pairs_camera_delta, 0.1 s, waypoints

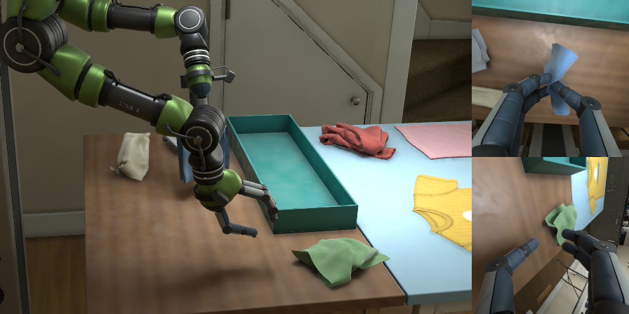R 49 128 1454, 71 58 40, 70 -67 -25, 36, tips 0 -27 145, 12 26 147, -12 26 147. L -79 -71 1732, 5 91 41, 19 39 -90, 0, tips 0 9 145, 12 -6 147, -12 -5 146. Base. Camera 788, 4 -92 -39

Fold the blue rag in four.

R: position x=+0 y=+0 z=+0 rotation rx=-0.1 ry=-0.2 rz=+0.1 grip=+1 thumb thumb_x=+0 thumb_y=+0 thumb_z=+0 index index_x=+0 index_y=+0 index_z=+0 middle middle_x=+0 middle_y=+0 middle_z=+0 | L: position x=-5 y=-17 z=+35 rotation rx=+0.1 ry=-0.2 rz=+0.4 thumb thumb_x=+0 thumb_y=-14 thumb_z=-7 index index_x=+0 index_y=+11 index_z=-5 middle middle_x=+0 middle_y=+11 middle_z=-5 | base forward=+0 left=+0 turn_left=+0.0
